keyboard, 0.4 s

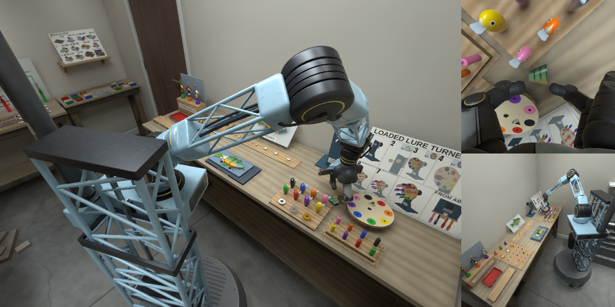R 430 720 665, 0 100 0, -2 0 100, 42, tips 0 -35 159, 30 123 159, 0 31 160, -30 124 157. Base. Camera 773, -3 59 81, 100 4 0

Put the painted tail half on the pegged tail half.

> a2 f26 w3 z3 thumb 0 -7 1 index 0 2 -2 middle 0 14 5 ring 0 4 -3
